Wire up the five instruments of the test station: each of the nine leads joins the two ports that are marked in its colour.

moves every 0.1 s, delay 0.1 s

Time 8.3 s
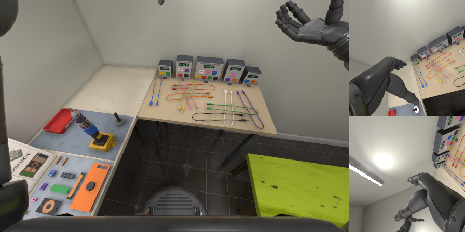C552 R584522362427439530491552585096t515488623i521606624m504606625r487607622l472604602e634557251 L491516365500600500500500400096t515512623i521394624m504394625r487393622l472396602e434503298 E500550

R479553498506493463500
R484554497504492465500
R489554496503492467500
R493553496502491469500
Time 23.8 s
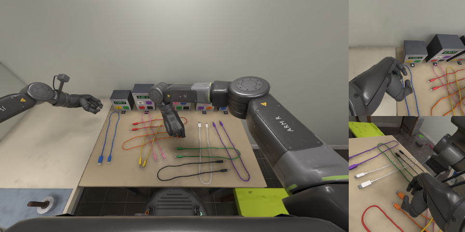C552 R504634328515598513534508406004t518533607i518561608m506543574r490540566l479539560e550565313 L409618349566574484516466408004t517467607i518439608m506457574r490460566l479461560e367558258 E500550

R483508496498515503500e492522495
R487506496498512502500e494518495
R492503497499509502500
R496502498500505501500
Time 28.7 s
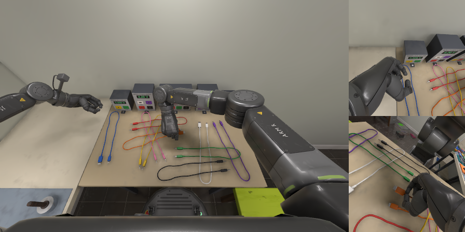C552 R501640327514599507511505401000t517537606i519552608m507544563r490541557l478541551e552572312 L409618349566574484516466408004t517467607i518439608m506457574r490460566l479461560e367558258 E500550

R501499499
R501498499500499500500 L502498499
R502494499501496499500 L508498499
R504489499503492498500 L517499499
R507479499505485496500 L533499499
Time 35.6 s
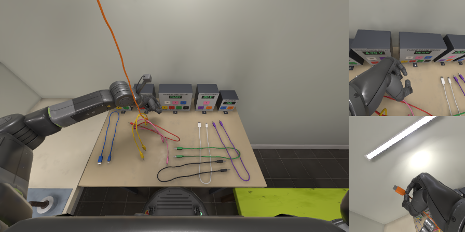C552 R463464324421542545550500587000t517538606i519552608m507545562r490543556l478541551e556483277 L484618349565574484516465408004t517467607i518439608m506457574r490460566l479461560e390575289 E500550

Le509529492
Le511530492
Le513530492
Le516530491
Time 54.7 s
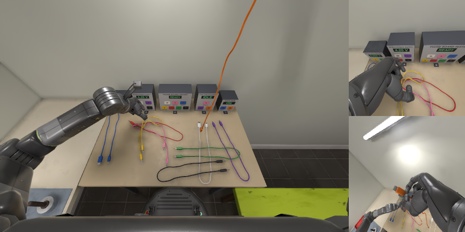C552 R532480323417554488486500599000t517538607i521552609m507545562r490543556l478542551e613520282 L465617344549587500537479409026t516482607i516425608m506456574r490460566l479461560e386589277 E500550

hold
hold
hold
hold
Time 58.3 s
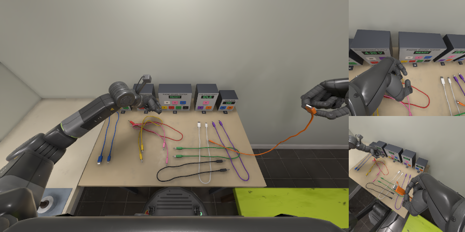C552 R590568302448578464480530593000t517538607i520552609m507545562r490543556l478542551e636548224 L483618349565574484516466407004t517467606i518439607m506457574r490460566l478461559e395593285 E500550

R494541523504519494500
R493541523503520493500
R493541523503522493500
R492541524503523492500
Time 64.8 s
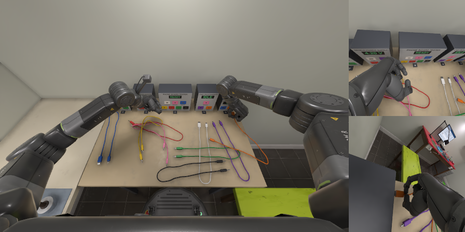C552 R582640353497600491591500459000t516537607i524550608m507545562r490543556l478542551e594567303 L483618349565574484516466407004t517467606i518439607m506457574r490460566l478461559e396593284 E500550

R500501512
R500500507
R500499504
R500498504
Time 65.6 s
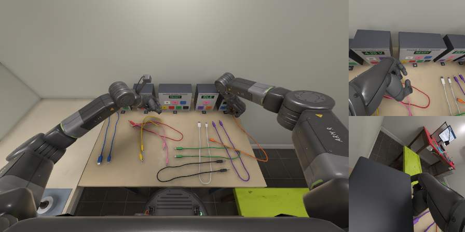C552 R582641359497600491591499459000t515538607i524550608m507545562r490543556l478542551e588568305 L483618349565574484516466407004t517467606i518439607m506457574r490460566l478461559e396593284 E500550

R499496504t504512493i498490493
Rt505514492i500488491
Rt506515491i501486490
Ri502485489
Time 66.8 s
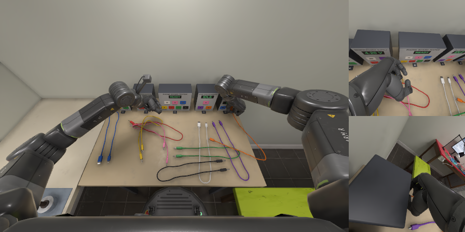C552 R583640363499600501599501486000t512539607i519552609m507545562r490543556l478542551e596565303 L483618349565574484516466407004t517467606i518439607m506457574r490460566l478461559e396593285 E500550

hold
R499499504
R499499500
R499499500
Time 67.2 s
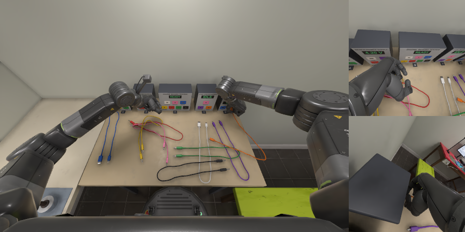C552 R583640362499600504599502489000t512539607i519552609m507545562r490543556l478542551e598564302 L483618349565574484516466407004t517467606i518439607m506457574r490460566l478461559e396593285 E500550

hold
R499498501
hold
R499498501500500500500t507515491 L498499499
R499499499498503500500t506510493i502490491m500499503r500499502l501499501 L491499499
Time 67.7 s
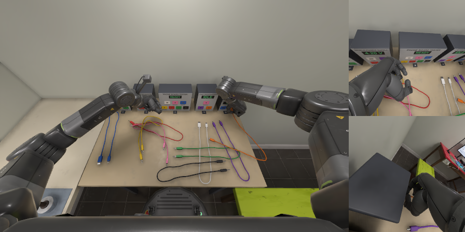C552 R583640362499600504599502489000t513539607i519552609m507545562r490543556l478542551e598564301 L483618349565574484516466407004t517467606i518439607m506457574r490460566l478461559e396593285 E500550

R499499497497507500500t505501498i500501496m500498507r500499504l501498505 L482499500
R499499496t505494501i499508499m500499507r500497507 L467500500
Rt504493501i498509499m500499508r500498507 L454499499e474492477
R500493496t502493501i498508501m500500505l500500502 L446498498
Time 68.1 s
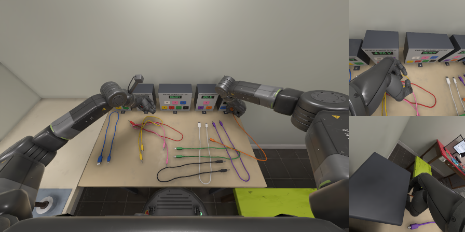C553 R582640361499600501599501483000t517536607i519557607m507544569r490540562l479540556e596565302 L473619349565574484516466407004t517467606i518439607m506457574r490460566l478461559e391592281 E500550

R499487494500501500500t501496499i500503500m500500502l500500502 L444499499
R496479490500504500500t500499499m500501501r500500502 L443499500
R490475487500507500500t500501500i500499500l500500502 L444499500
R481478487500512500500 L443499499
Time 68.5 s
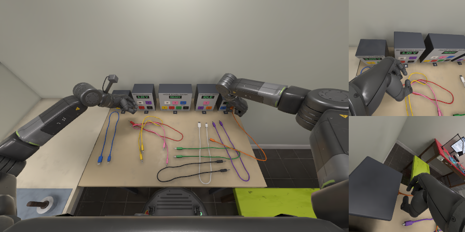C552 R581633358499600501598501478006t518532606i518562608m507544574r490540566l478540558e599562301 L447618349566574484516466407004t517467606i518439607m506457574r490460566l478461559e377584267 E500550

R473486489500516500500l500499501e484491511 L443499499
R470492491500518499500e477487514 L444499500
R470492491501519499500e476484514 L445499500
R469492490501519499500l501500501e475485513 L449499499
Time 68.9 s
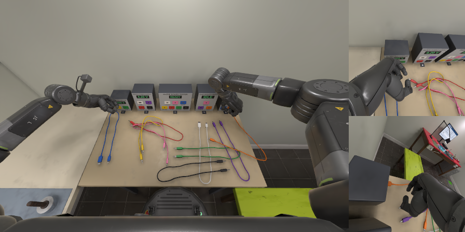C552 R570629354500600502590501457005t518532607i518561608m507544574r490540566l478539559e594558305 L426618349566574484516466407004t517467606i518439607m506457574r490460566l478461559e372579260 E500550

R470492490500519500500e476487511 L458499499
R471492491500519500500e476489510 L471499499
R471492491500519500500 L483499499
R471492491500519499500 L493499499
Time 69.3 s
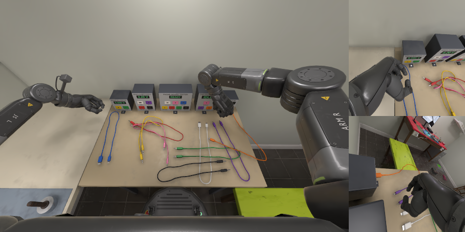C552 R556625350502600503573500431005t518533607i518561608m507544574r490540566l479539560e582552310 L410619349566574484516466407004t517467606i518439607m506457574r490460566l478461559e369576256 E500550

R471492491500519499500 L498498499
R470493491501519499500
R470493490501519500500
R471494490500519500500
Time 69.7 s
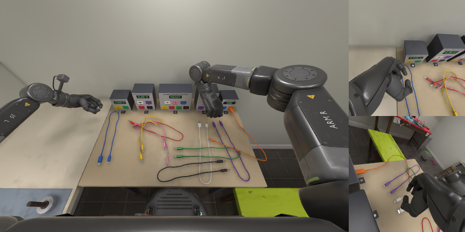C552 R543622346505600503551500414005t518533607i518561608m507544574r490540566l479539560e575554312 L409618349566574484516466407004t517467606i518439607m506457574r490460566l478461559e369575256 E500550

R470494490500519500500
R470496491500519499500
R470497491500519499500
R471498491500519499500
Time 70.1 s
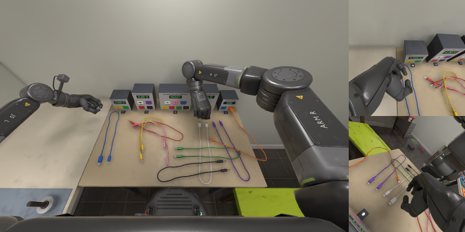C552 R532621343507600501529499404005t518533607i518561608m507544574r490540566l479539560e570555313 L409618349566574484516466407004t517467606i518439607m506457574r490460566l478461559e369575256 E500550

R470498491500519500500
R471500491500519500500
R470501491500519500500
R471502491500519499500
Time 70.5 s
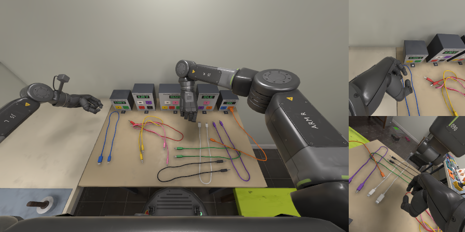C552 R517621339508600499498499400005t518533607i518561608m507544574r490540566l479539560e564558314 L409618349566574484516466407004t517467606i518439607m506457574r490460566l478461559e369575256 E500550

R470503490499519499500
R470504490499519500500
R471505491500519500500
R471506491500519500500
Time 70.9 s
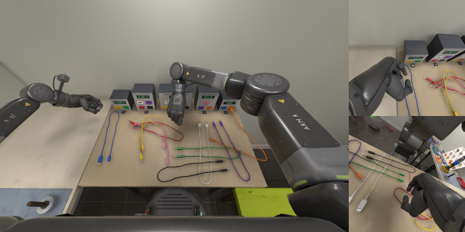C552 R504623335508600495470498405005t518533607i518561608m507544574r490540566l479539560e561561314 L409619349566574484516466407004t517467606i518439607m506457574r490460566l478461559e369575256 E500550

R470507491500519500500
R470508491500519500500
R471508491499519500500
R471509490499519500500
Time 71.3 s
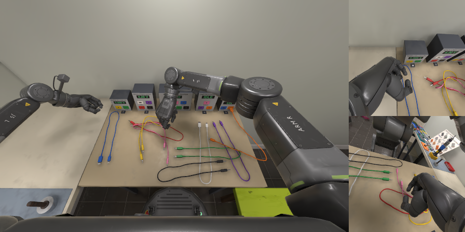C552 R493626332508599493448498415005t518533607i518561608m507544574r490540566l479539560e559563313 L409618349566574484516466407004t517467606i518439607m506457574r490460566l478461559e369575256 E500550

R471509491500519500500
R471510491500519500500e494504499
R471510491499519500500
R471509491499519500500
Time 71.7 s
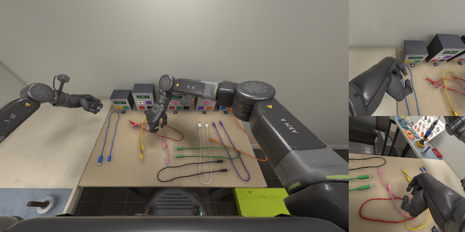C552 R478631328506599489424498435005t518533607i518561608m507544574r490540566l479539560e555566313 L409619349566574484516466407004t517467606i518439607m506457574r490460566l478461559e369576256 E500550

R471509490499519500500
R471509490500519501500
R472509491500518501500
R474508492500517501500
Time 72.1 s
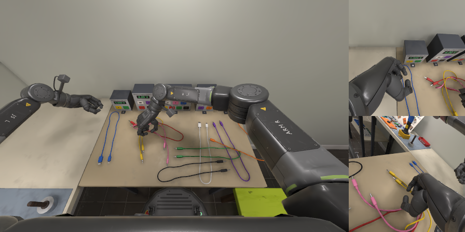C552 R467635325503599487411497455005t518533607i518561608m507544574r490540566l479539560e553568313 L409619349566574484516466407004t517467606i518439607m506457574r490460566l478461559e370576256 E500550

R478507493499515500500
R484505494499511500500
R491503496500506500500
R497500498501503501500
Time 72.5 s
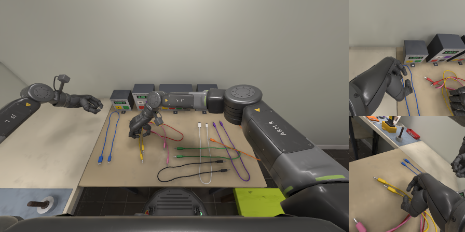C552 R459638322501599485404497473005t518533607i518561608m507544574r490540566l479539560e550569312 L409619349566574484516466407004t517467606i518439607m506457574r490460566l478461559e370576256 E500550

hold
hold
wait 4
R502499500 L502498499
hold
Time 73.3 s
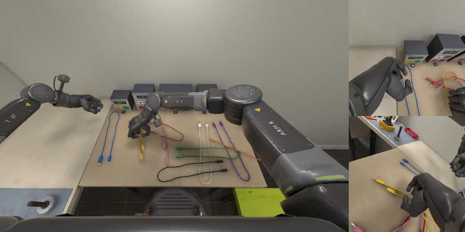C552 R458638322500599486403496475005t518533607i518561608m507544574r490540566l479539560e550569312 L409619349566574484516466407004t517467606i518439607m506457574r490460566l478461559e370576256 E500550

hold
hold
R502501495
R503504490500501500500
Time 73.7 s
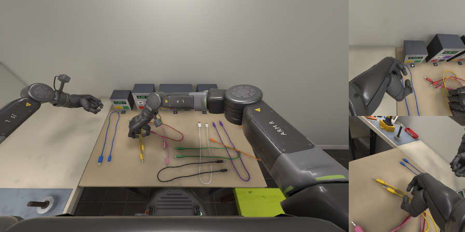C552 R458639322500599486403496475005t518533607i518561608m507544574r490540566l479539560e550569312 L409619349566574484516466407004t517467606i518439607m506457574r490460566l478461559e370576256 E500550

R504509487500502500500
R504512486500503500500
R503514489
R502513494
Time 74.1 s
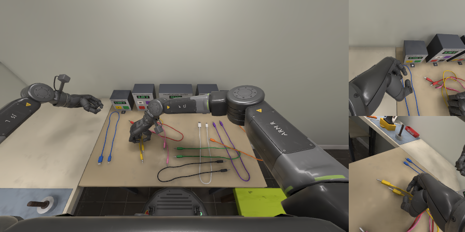C552 R459643318500599485403496478005t518533607i518561608m507544574r490540566l479539560e552569312 L409619349566574484516466407004t517467606i518439607m506457574r490460566l478461559e370576256 E500550

R501509498
R501505499
R501502499
hold
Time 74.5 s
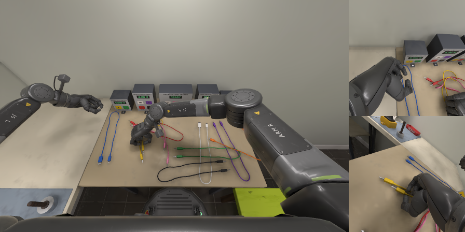C552 R460647317500599485403496478005t518533607i518561608m507544574r490540566l479539560e552572312 L409619349566574484516466407004t517467606i518439607m506457574r490460566l478461559e370576256 E500550

hold
Rt499502500i500497500
Rt500504500i501495500
Rt500504500
Ri501495500
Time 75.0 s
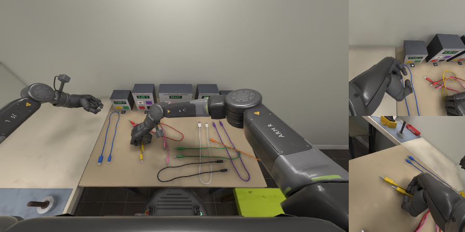C552 R460647317500599485403496478002t518534607i518559608m507544574r490540566l479539560e552572312 L409619349566574484516466407004t517467606i518439607m506457574r490460566l478461559e370576256 E500550

Ri500495500
Rt499502500i500495500
Rt500502500i500498500
Rt500503497i501495497r500501499l500500499
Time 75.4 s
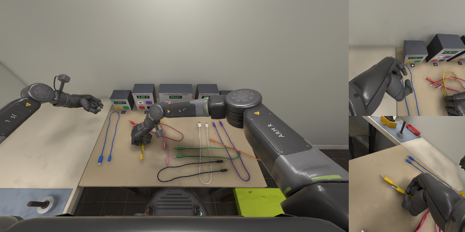C552 R459647317500599485403496478000t517537607i519554608m507544574r490540566l479539560e552572312 L409619349566574484516466407004t517467606i518439607m506457574r490460566l478461559e370576256 E500550

Rt501504497m500500498r500500498l500500498
Rm500500497r500500497l500500497
Ri501495498r500500497
Rt500505498m500500498l500500498
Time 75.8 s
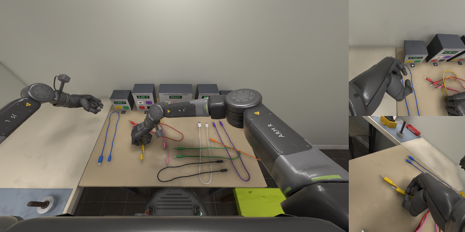C552 R460647317500599485403496478000t518537606i519553608m507544571r490540564l479539557e552572312 L409619349566574484516466407004t517467606i518439607m506457574r490460566l478461559e370576256 E500550

Rt500506497i501494497m500500498r500501498
R501496499
R501493499t501507496i502493496m500500498r500501498l500501499
R501487499
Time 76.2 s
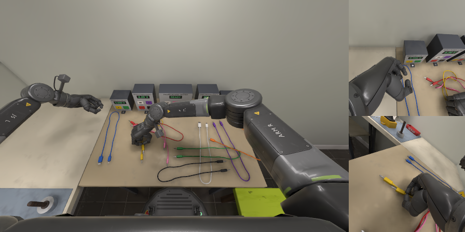C552 R460646317500599486403496478000t518537607i519552608m507544569r490541562l479540556e552571312 L409619349566574484516466407004t517467606i518439607m506457574r490460566l478461559e370576256 E500550

R501483499t501509495i501492495m500500498r500501498l500501498
R501483499
R501487499
Rt502511494i498492495m500500498r499500499
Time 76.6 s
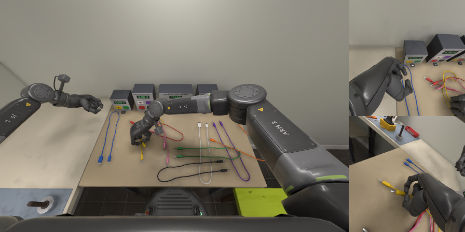C552 R460640317500599486403496478000t517537606i524551607m507544567r490542560l478541554e553567313 L409619349566574484516466407004t517467606i518439607m506457574r490460566l478461559e370576256 E500550

hold
Rt503512493i500490493r500500498l500500499
R500498499i503488492m500500499r500501498
hold
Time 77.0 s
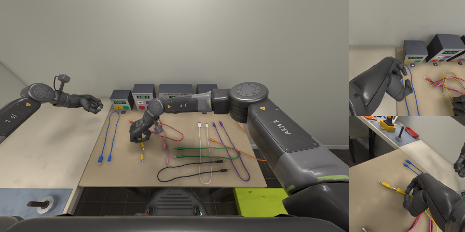C552 R460639317500599485403496478000t516538606i519552608m507544565r490542558l478541553e553567313 L409619349566574484516466407004t517467606i518439607m506457574r490460566l478461559e370576256 E500550

Rt504514492m500501499l501501499
Ri503487491m500501498r500500499
R502499500500499500500
R503498501501495499500
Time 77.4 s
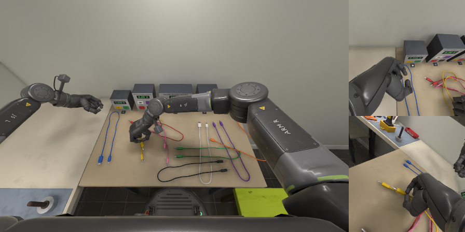C552 R460639317500599485403496478000t516538606i519552608m507545564r490542557l479542552e553567313 L409619349566574484516466407004t517467606i518439607m506457574r490460566l478461559e370576256 E500550

R504496502501489498500
R506494503502481497500t504515492r500501499l500500499
R507493506503475497500e481508497
R508492507504472497500e478514495
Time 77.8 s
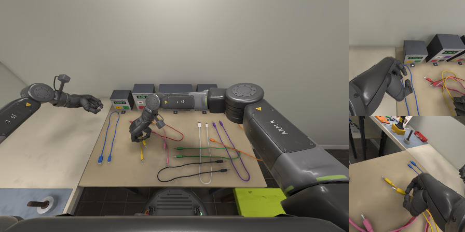C552 R461638319505599488409500459000t516538606i519552608m507545563r490543556l478542551e550568313 L409619349566574484516466407004t517467606i518439607m506457574r490460566l478461559e370576256 E500550

R509492506505471496500e477515493
R510492506505470497500e475506494
R510492506505470497500e475496496
R510492506506471498500
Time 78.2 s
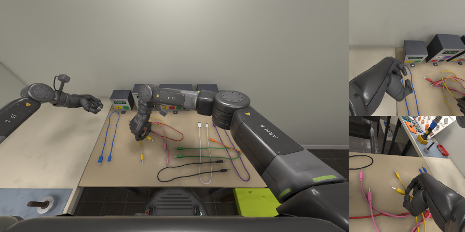C552 R465635322512599499435507425000t516538606i519552608m507545563r490543556l478542551e542572310 L409619349566574484516466407004t517467606i518439607m506457574r490460566l478461559e370576256 E500550

R510492506506471499500
R510492506506470499500
R510493506506470499500
R510494507506471500500
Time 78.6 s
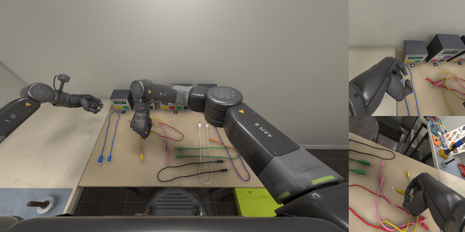C552 R470632326511598515477517404000t516538606i519552608m507545563r490543556l478542551e533567310 L409618349566574484516466407004t517467606i518439607m506457574r490460566l478461559e370575256 E500550

R511495506505471501500t504513493i503488492
R511496506505470502500e499498500
R511496507505471503500t503510495i502490494m500500499e503501501
R512497507505471503500t503509496i502492495
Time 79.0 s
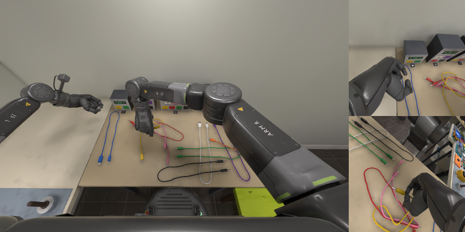C552 R473630330499597524519524405000t516538607i519552608m507545563r490543556l478542551e534565310 L410618349566574484516466407004t517467606i518439607m506457574r490460566l478461559e370575256 E500550

R512498507505471503500
R512499507504471503500t503509495
R511500508504471504500
R511500508503470505500e514503502
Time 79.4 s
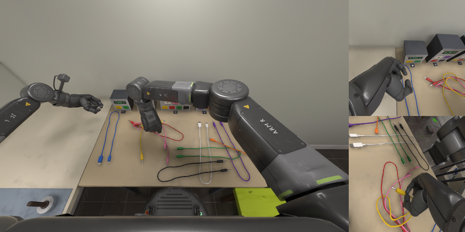C552 R477630333486595527551530419000t516538607i519552608m507545562r490543556l478542551e537564311 L409618349566574484516466407004t517467606i518439607m506457574r490460566l478461559e370575256 E500550

R512500508502470505500e516507502
R512500508502471505500
R512501509502471505500
R511500509502471505500
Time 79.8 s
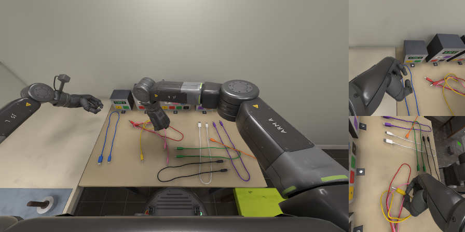C552 R481630337466592519579538453000t516538607i519552608m507545562r490543556l478542551e547564313 L409619349566574484516466407004t517467606i518439607m506457574r490460566l478461559e370576256 E500550

R510500509501472505500t503510495i502491494
R509500508500474505500
R508500506500479504500
R506500504500486503500
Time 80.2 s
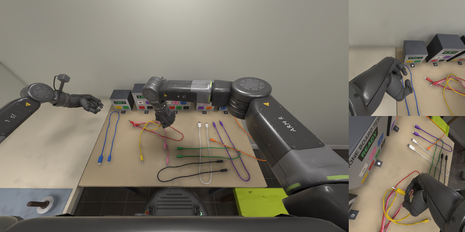C552 R484631340456590506588544482000t516538607i519552608m507545562r490543556l478542551e552563313 L409618349566574484516466407004t517467606i518439607m506457574r490460566l478461559e369575256 E500550

R504499502500492502500
R502499500500496501500
R501499499500499500500
hold
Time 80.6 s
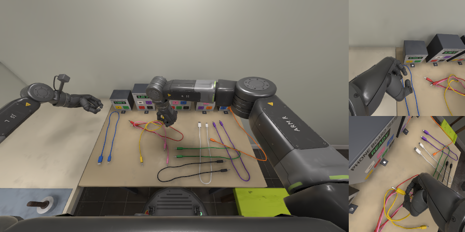C552 R485631341454589501588546492000t516538607i519552608m507545562r490543556l478542551e555563313 L409618349566574484516466407004t517467606i518439607m506457574r490460566l478461559e369575256 E500550

hold
hold
R501502504
R501507510499500500500
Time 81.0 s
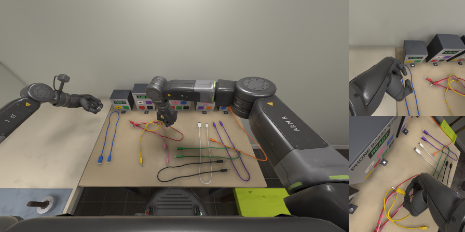C552 R485631341454589501589546491000t516538607i519552608m507545562r490543556l478542551e554563313 L409618349566574484516466407004t517467606i518439607m506457574r490460566l478461559e369575256 E500550

R501512517498499500500
R501515522498499500500
R501515524e482513496
R501513522499500500500t503510494i502490493e482516495
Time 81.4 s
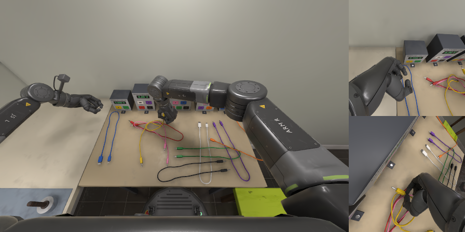C552 R485638350454589498589545491000t516538607i519552608m507545562r490543556l478542551e549567312 L409619349566574484516466407004t517467606i518439607m506457574r490460566l478461559e370576256 E500550

R502508517t503512493i502489492
R502503511t503513492i502488491
Rt503514492i502487491
hold
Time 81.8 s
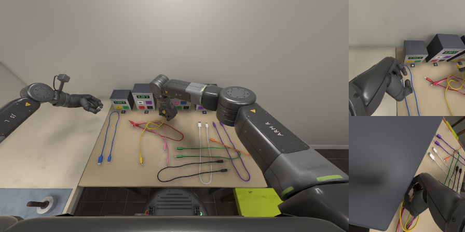C552 R485640355454589497589545490000t516538607i520552608m507545562r490543556l478542551e545570311 L409618349566574484516466407004t517467606i518439607m506457574r490460566l478461559e370575256 E500550

R501499499
hold
hold
hold
hold
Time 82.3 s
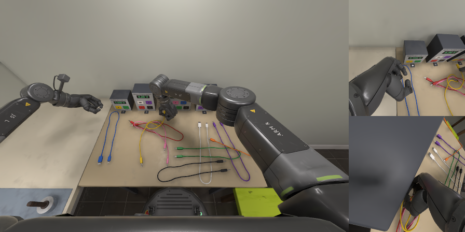C552 R485640355454589497589545490000t516538607i519552608m507545562r490543556l478542551e545570311 L409618349566574484516466407004t517467606i518439607m506457574r490460566l478461559e369575256 E500550

R501499502
R501499505499500501500
R501499505
R500498504500500500500
